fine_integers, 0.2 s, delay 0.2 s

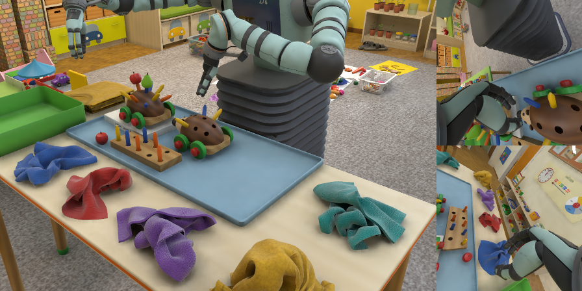R 639 -216 266, -1 0 -100, 77 64 0, 32, tips 13 17 105, 20 61 105, 5 62 106. L 426 39 148, 57 -2 -82, 61 68 41, 25, tips 12 -21 104, 20 -58 105, 5 -59 105. Base. Camera 1284 852 609, -66 -58 -47, -65 76 -1
63867,-21558,26608,-13363,-28339,-5,3175,1271,1716,10467,2012,6147,10516,509,6154,10577,42586,3877,14800,10387,23470,2983,2522,1239,-2050,10431,2043,-5792,10491,548,-5872,10549,0,0,0

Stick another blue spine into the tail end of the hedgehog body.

63857,-21551,26633,-13357,-28342,-35,3168,1286,1731,10469,2007,6084,10512,506,6159,10573,48217,-1411,16184,3122,27847,1849,2525,1249,-2025,10434,2041,-5799,10489,544,-5820,10548,1,-17,-3
